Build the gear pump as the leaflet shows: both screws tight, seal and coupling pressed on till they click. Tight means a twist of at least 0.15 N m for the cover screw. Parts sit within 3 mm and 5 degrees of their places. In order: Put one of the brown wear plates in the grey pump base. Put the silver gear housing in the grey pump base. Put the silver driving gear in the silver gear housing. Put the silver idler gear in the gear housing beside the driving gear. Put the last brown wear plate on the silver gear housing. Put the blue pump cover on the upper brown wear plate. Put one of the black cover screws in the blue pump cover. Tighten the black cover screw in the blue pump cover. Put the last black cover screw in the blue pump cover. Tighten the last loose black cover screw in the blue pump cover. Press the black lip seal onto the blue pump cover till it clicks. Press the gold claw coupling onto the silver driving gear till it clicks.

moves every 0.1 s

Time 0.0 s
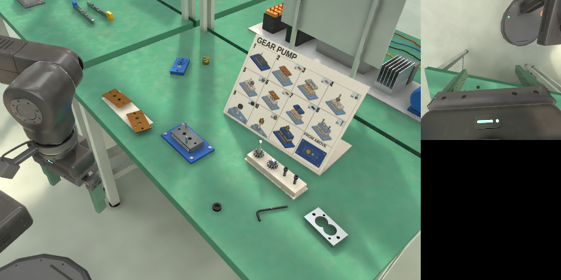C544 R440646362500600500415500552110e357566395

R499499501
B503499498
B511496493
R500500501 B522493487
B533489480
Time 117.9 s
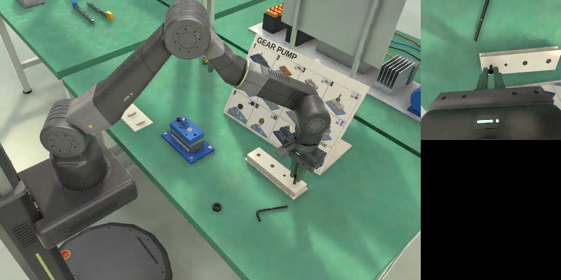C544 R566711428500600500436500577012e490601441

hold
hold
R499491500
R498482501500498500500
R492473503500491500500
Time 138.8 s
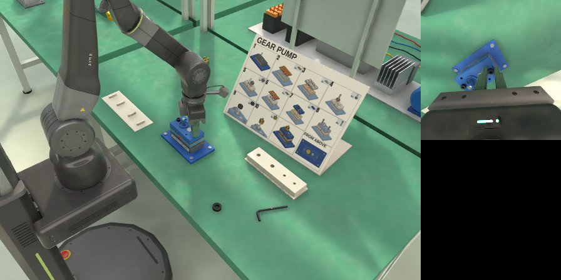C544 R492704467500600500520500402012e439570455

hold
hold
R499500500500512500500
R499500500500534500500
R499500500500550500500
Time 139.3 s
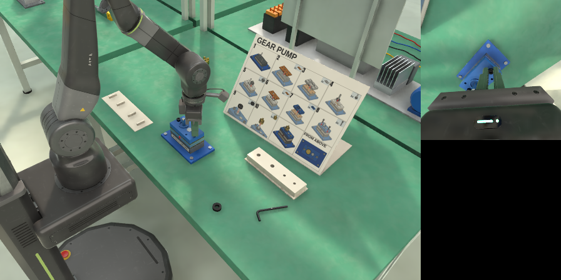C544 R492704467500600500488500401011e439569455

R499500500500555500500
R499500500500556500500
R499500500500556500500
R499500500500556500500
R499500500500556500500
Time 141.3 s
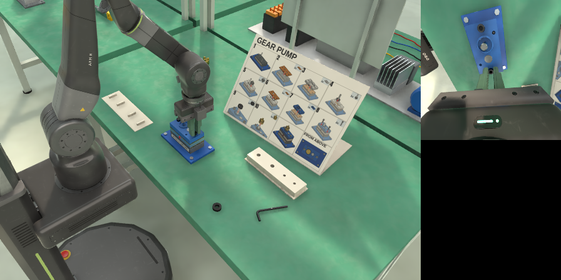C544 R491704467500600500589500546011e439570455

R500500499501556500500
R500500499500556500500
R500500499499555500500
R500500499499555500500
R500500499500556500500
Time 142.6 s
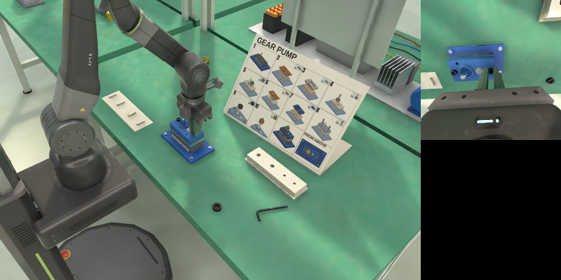C544 R492704467501600500566500425011e439569455

hold
hold
R500500500499496500500
R500500500499477500500
R499500500500456500500
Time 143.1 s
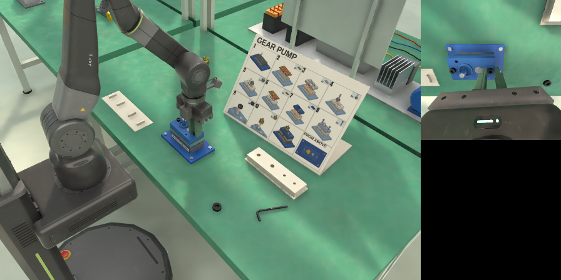C544 R492704467500600500576499435017e439570455

R499499500500446500500
R499499500500445500500
R500500500500444500500
R500500500500444500500
R499500500500444500500
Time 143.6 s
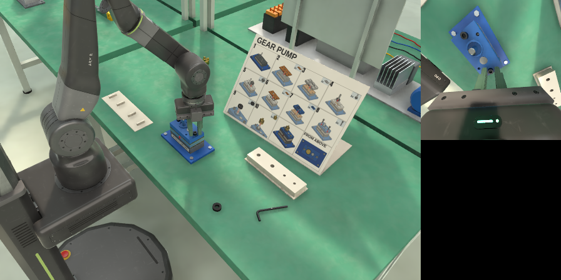C544 R492704467500600500595500530017e439570455

R499499500500444500500
R499499500500444500500
R500500500500445500500
R500500499499445500500
R499500499499444500500
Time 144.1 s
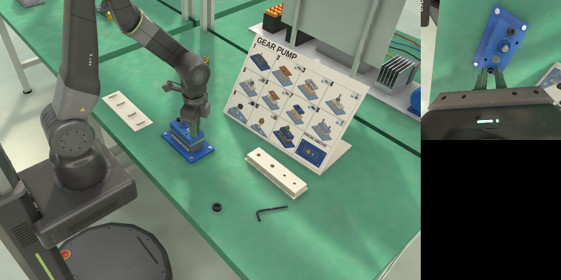C544 R492704467500600500524500597017e440570455

R499499500500444500500
R499499500500444500500
R499500500500444500500
R499500500500444500500
R500500500500445500500
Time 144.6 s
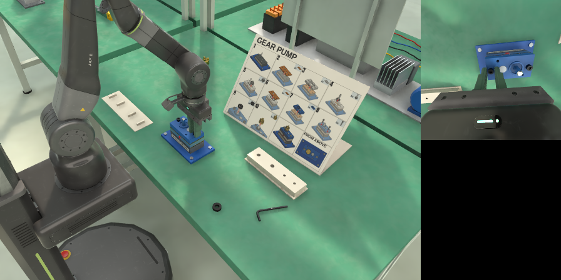C544 R492704467500600500429500570017e439570455

R500499500500445500500
R499499500500444500500
R499499500500444499500
R499500500500444499500
R500500499499444500500
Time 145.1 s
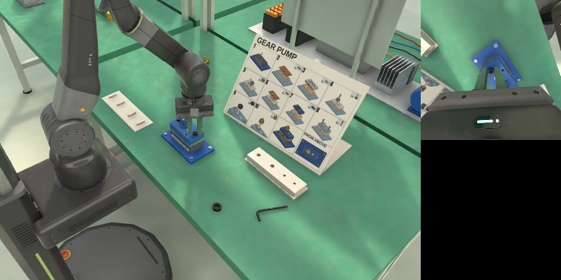C544 R492704467500600500403500476017e439570455

R500500499499444500500
R499500500500444500500
R499499500500444500500
R499499500500445500500
R500500500500445500500
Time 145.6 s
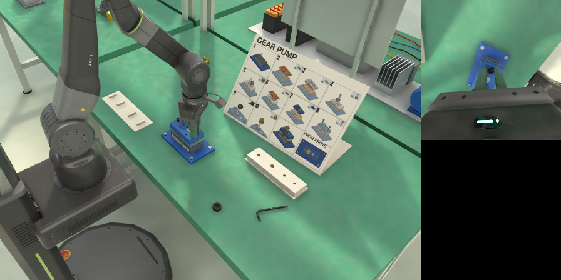C544 R492704467500600500471500404017e439570455

R500500500500448500500
R500500500500467500500
R499499500500487500500
hold
hold
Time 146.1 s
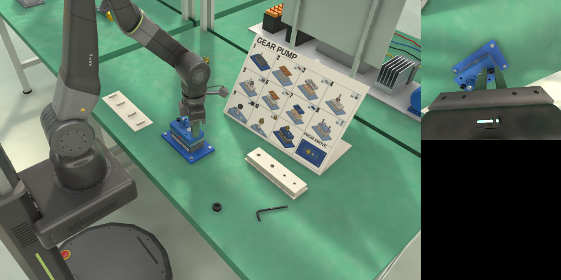C544 R492704467500600500521500402017e439570456

R499500499500501500483
hold
hold
hold
hold
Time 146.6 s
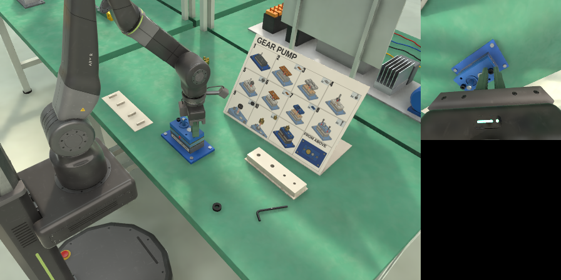C544 R492704467500600500520500402012e440570455

hold
R500499500500504500500
R500500500500523500500
R500500500500543499500
R500500500500553499500
R500500500500555500500
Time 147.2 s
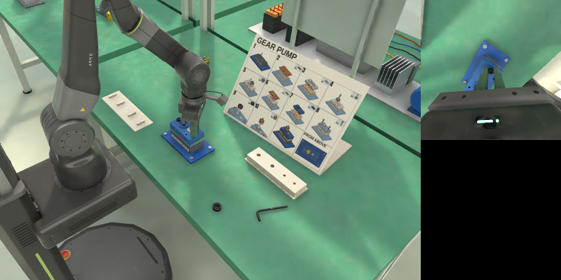C544 R492704467500600500468500405012e440570456

R500500500501556500500
R500500500500556500500
R500500500500556500500
R500500500500556500500
R500500500500556499500
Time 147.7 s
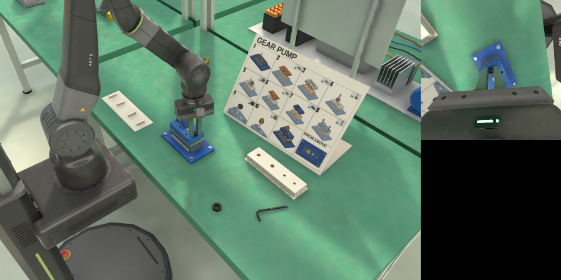C544 R492704467500600500402500479012e440570455

R500500500500556499500
R500500500500556500500
R500500500500556500500
R500500500500555500500
R500500500501555500500
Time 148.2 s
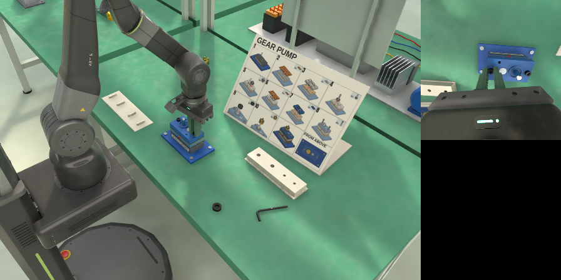C544 R492704467500600500431500572012e440570456

R500500500501556499500
R500500500500556500500
R500500500500556500500
R500500500500556500500
R500500500500556499500
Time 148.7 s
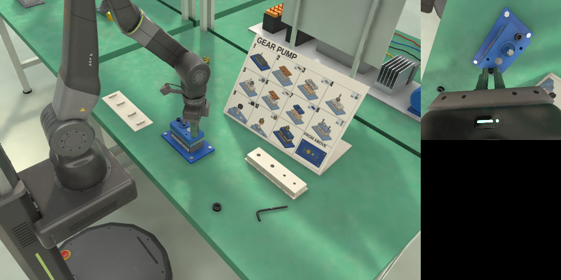C544 R491704467500600500527500596012e440570456

R500500500500556500500
R500500500500556500500
R500500500500556500500
R500500500500555499500
R500500500500555499500
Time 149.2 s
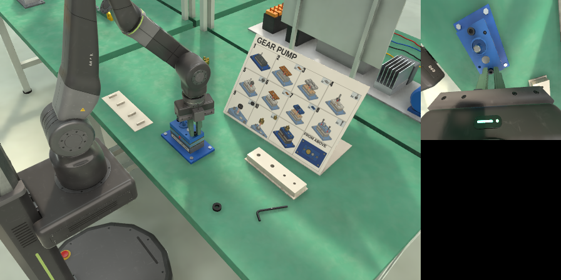C544 R492704467500600500596500527012e440570456

R500500500500556499500
R500500500500556499500
R500500500500556499500
R500500500501552500500
R500500500501533500500
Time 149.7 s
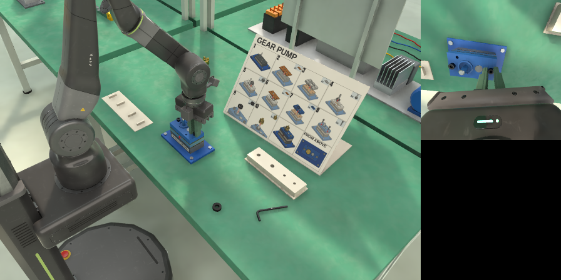C544 R492704467500600500574500433012e440570456

R500500500500512500500
hold
hold
R500500500500500499514
R500500500500500499505
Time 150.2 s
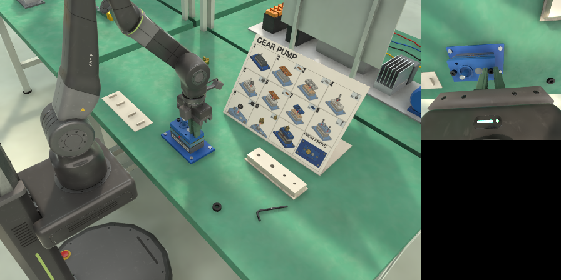C544 R492704467500600500566500425012e440570456

hold
hold
hold
hold
R499499499500496500500
R499499499500477500500
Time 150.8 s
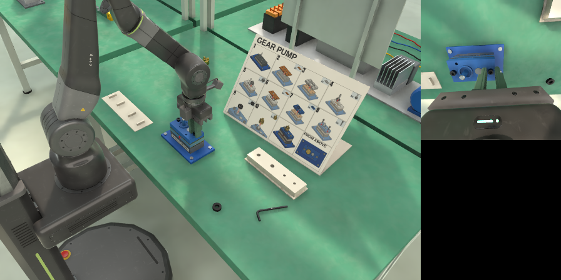C544 R492704467500600500568500427017e440570456

R499500500500457500500
R499500500500447500500
R499500500500445500500
R499499499500444500500
R499499499500444500500
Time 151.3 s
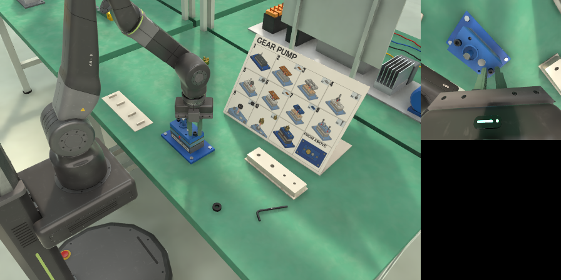C544 R492704467500600500600500509017e440570455

R499499500500444500500
R500500500499444500500
R500500500499444500500
R499500500500444500500
R499499500500444500500
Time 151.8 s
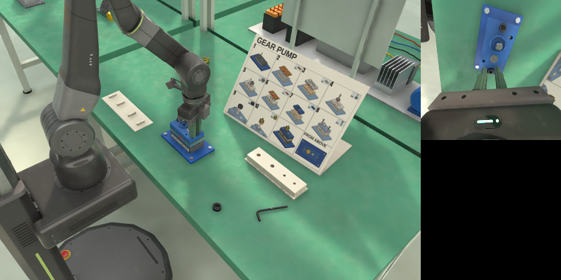C544 R492704467500600500543500590017e440570456

R499499500500445500500
R499500500500445500500
R500500500500444500500
R500500499500444500500
R499500499500444500500
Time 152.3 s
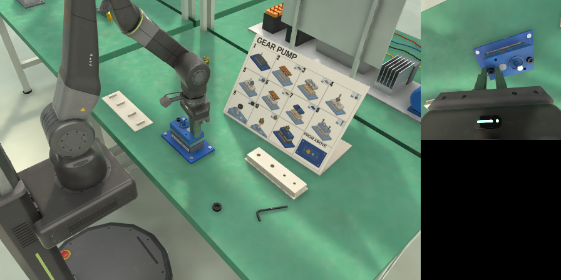C544 R492704467500600500445500584017e440570456

R499500500500444500500
R499499500500444500500
R500499500500444500500
R500499500500445499500
R499500500500445499500
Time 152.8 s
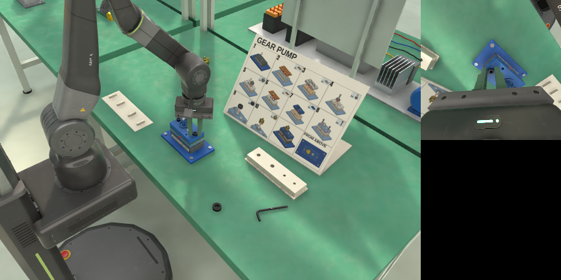C544 R492704467500600500400500496017e440570455

R499500500499444500500
R499500500499444500500
R500499500500444500500
R499499499500444500500
R499500499500444500500
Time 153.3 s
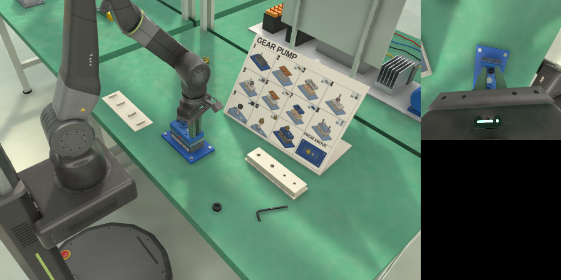C544 R492704467500600500452500412017e440570456

R499500500500444500500
R500500500500448500500
R500499500500467500500
hold
hold
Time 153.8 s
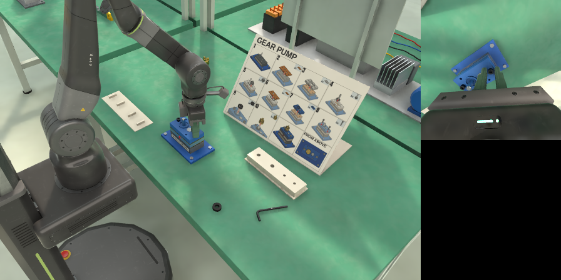C544 R492704467500600500520500402017e440570456

hold
hold
R499499500500500500483
hold
hold
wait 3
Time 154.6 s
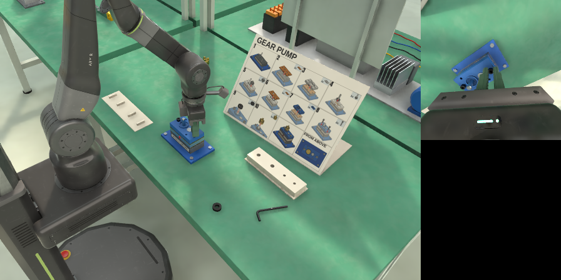C544 R492704467500600500520500402011e440570455

R499500499500523500500
R499500499500545500500
R499500500500554500500
R499500500500555500500
R499500500500556500500
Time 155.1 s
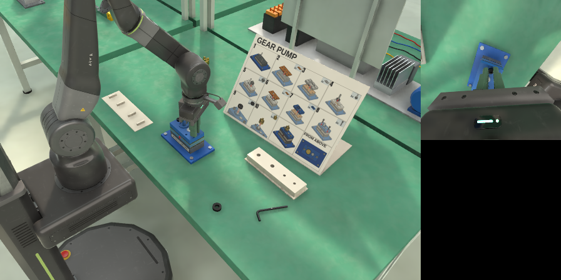C544 R492704467500600500450500413011e440570455

R499500500500556500500
R499500500500555500500
R500500500500555500500
R500500500500556500500
R500500500500556500500
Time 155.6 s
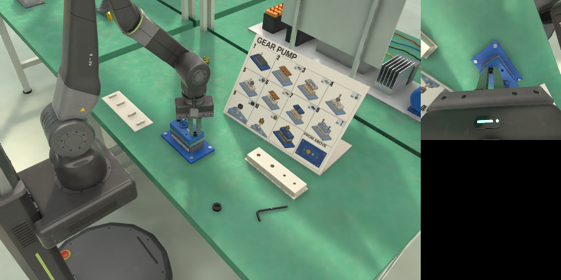C544 R492704467500600500400500498011e440570455

R500500500500555500500
R500500500500555500500
R500500500500555500500
R500500500500556500500
R500500500500556500500
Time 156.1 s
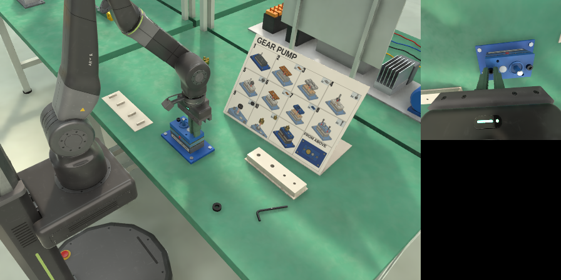C544 R491704467500600500446500584011e440570455

R500500500500555500500
R500500500500555500500
R500500500500555500500
R500501499500556500500
R500501499500556499500
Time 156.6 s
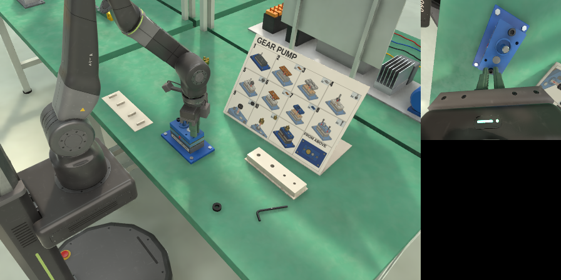C544 R491704467500600500544500590011e440570455

R500501499500555500500
R500501499500555500500
R500501499500556500500
R500501499500556500500
R500501499500555500500
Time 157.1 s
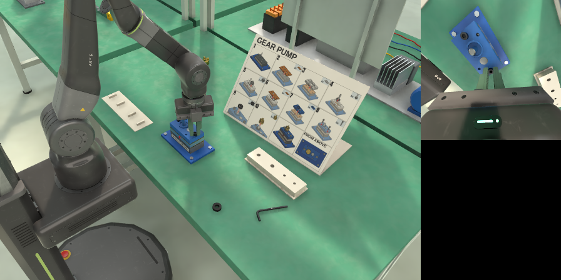C544 R492704467500600500600500509011e440570455

R500501499500555500500
R500501499500555500500
R500501499500552500500
R500501499499533500500
R500501499499513500500
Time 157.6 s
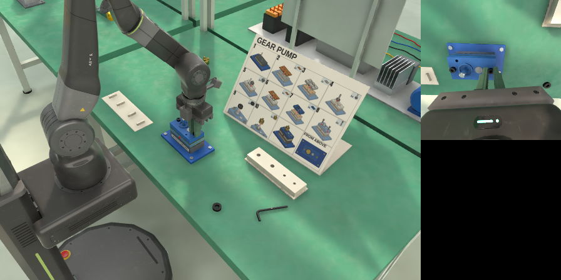C544 R492704467500600500571500429012e440570456

hold
hold
R500501499500500499515
R500501499500500499506
R500500499500500500500
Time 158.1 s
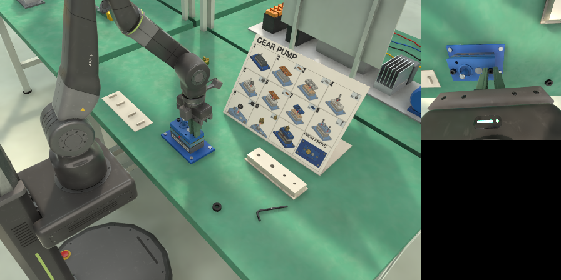C544 R492704467500600500569500428012e440570456

hold
R499501499
hold
hold
hold
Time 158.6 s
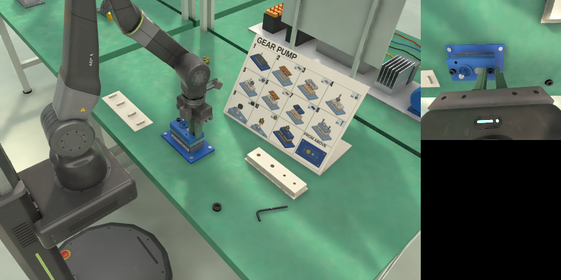C544 R492705466500600500569500428018e440570456

R500492499
R501485496500500500528
R504484482
R508489467
R512497456
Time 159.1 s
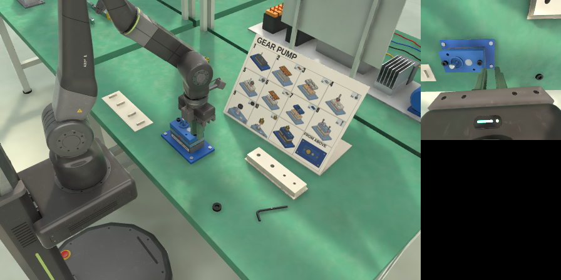C544 R494699457500600500569500428028e437568450

R514504451
R515509449
R514512449
R514514449
R514515449
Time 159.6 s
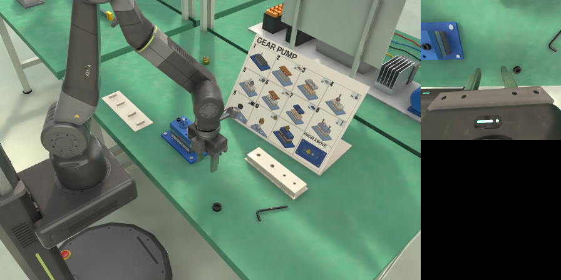C544 R502705430500600501569501428046e447571442

R514517450
R513520453
R510522461
R508521471
R504516484
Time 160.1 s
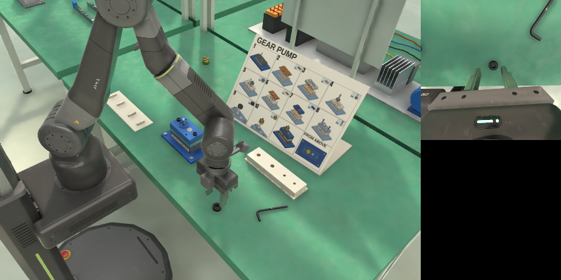C544 R508715410500600501569501428046e462578432

R501510494
R499505499
R499502500
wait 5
R499500501
hold
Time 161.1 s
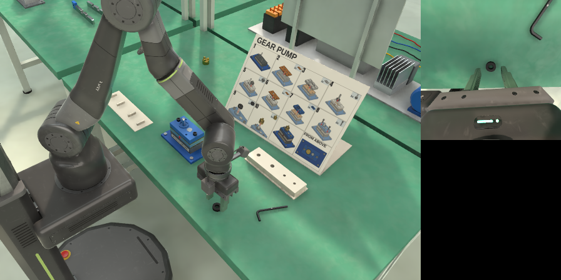C544 R508717409500600500569500428046e465580431

hold
hold
R499504501
R500509502
R500511501
R500508501
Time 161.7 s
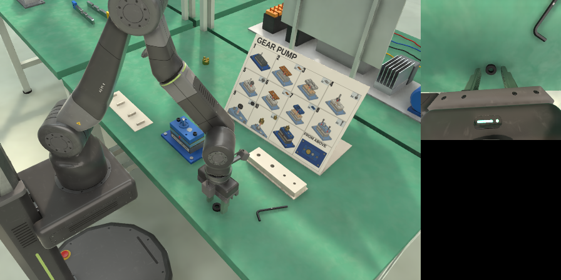C544 R509721409500600500569500428046e468582430

R499504501
R499501501
hold
R499499500500500499468
hold
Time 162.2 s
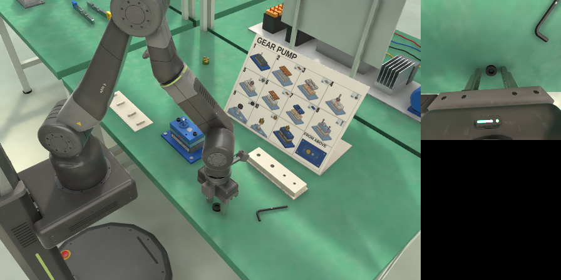C544 R508722410500600500569500428046e468582430

R499499500500500500500
hold
hold
hold
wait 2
R498492503500498500500
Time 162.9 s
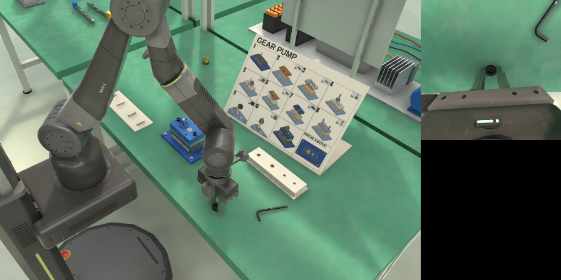C544 R509722410500600500569500428025e468582430

R497483508500495500500
R491474522500490500500
R485469537500484500500
R479469550500479500500
R478472556500476500500
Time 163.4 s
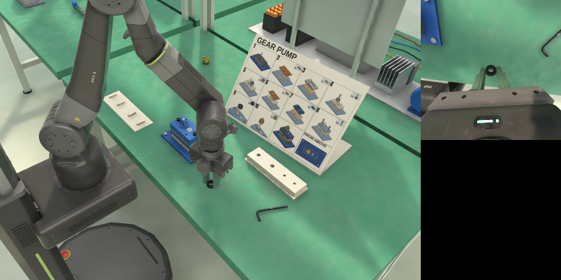C544 R503709424500600500584499445025e453573439

R477475558500474500500
R477477559501473501500
R476477559501473501500
R476478559501473501500
R476480560501474500500
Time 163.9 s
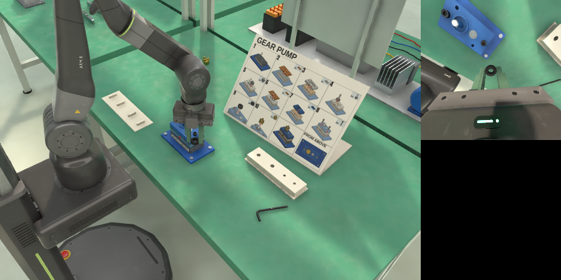C544 R491696455500600499600499491025e432567448

R478483559501476500500
R481492550501480501500
R485501539501486501500
R492507522501492501500
R497508509500496500500
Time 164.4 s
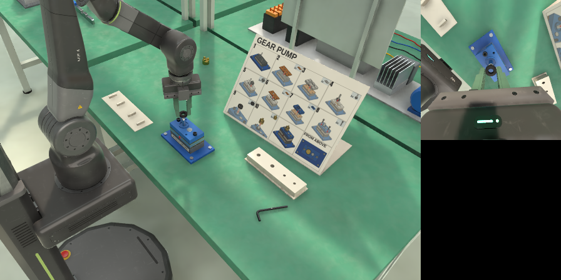C544 R482693478500600500597500522025e426566452

R500506501
hold
R500500500501500500500
hold
hold
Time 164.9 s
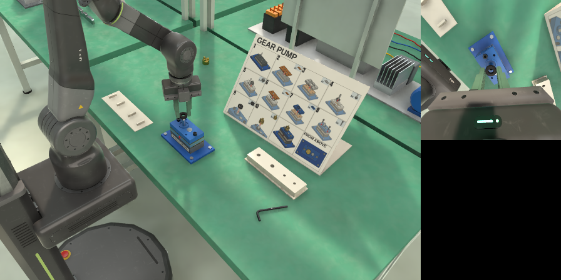C544 R482695478500600500597500524025e427566453

hold
hold
R500500499
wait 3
R499503500
R499507500
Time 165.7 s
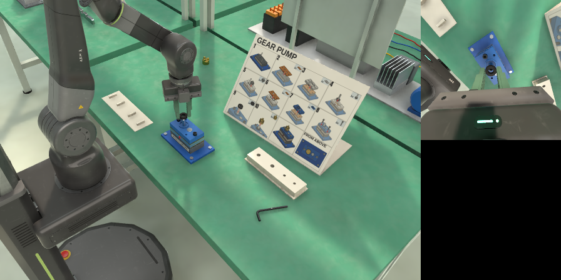C544 R482696478500600500597500523025e427566453

R499511500
R500512499
R500513499
R499514500
R499513500
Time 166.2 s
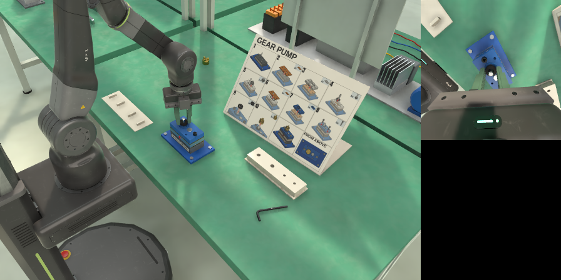C544 R482703478500600500597500523025e432568458

R500510500
R500506500
hold
hold
R499501500
R499499500
